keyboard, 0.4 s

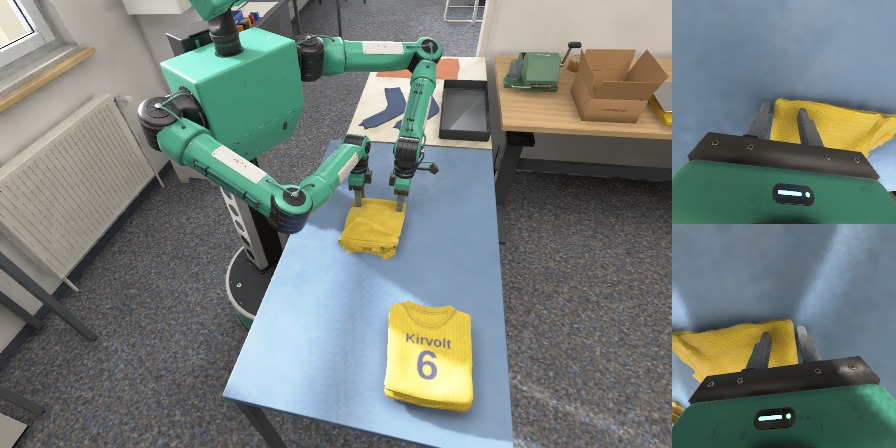R 12 892 967, 2 99 -13, 23 12 96, 39. L 149 892 933, -8 99 -11, -24 -13 -96, 40. Base. Camera 910, -6 72 69, 100 8 0

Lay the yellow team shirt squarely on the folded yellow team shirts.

R> r1 s4 x9 L> a1 s4 x9
